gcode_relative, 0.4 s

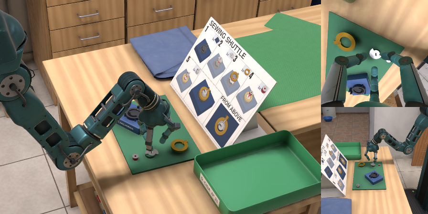R 498 -13 70, 0 0 -100, -96 29 0, 39, tips 0 -28 153, 24 14 153, -24 14 153. Camera -173 -1049 1220, 43 64 -63, 85 -53 3

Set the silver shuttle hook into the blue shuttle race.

G91 G1 X-3.3 Y-0.4 Z-26.8 A0.0 B0.0 C0.0 S21.5
M100 (thumb) 0.0 4.0 -0.5
M100 (index) -3.2 -1.7 -0.9
M100 (middle) 3.2 -1.7 -0.9
